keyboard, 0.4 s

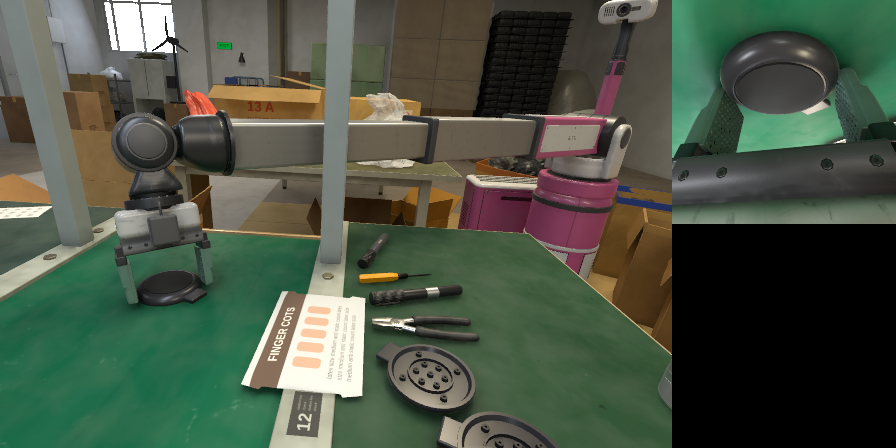R -214 256 419, 16 96 -23, 82 0 57, 82. Camera 269, 2 36 93, 100 -4 0

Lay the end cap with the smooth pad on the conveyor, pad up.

> a1 r1 z12
